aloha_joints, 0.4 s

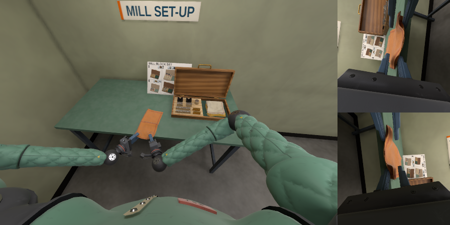R joints 62 15 -123 115 -35 -88 20, 545 158 876, 89 41 -18, 16 8 98, 24. L joints 48 69 -107 123 -73 -45 38, 551 256 877, 84 -52 -18, -15 9 -98, 24. Torso joints 828. Base. Head 3 47. Camera 141 10 1586, 68 3 -74, 5 -100 0
[0.842, 1.207, -1.876, 2.152, -1.271, -0.779, 0.661, 0.22, 1.085, 0.269, -2.148, 2.002, -0.605, -1.532, 0.344, 0.22, 0.828, 0.000, 0.000, 0.000, 0.054, 0.821]

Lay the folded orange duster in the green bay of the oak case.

[0.833, 1.205, -1.874, 2.153, -1.281, -0.799, 0.667, 0.22, 1.082, 0.272, -2.147, 2.007, -0.611, -1.534, 0.349, 0.22, 0.828, 0.000, 0.000, 0.000, 0.057, 0.818]
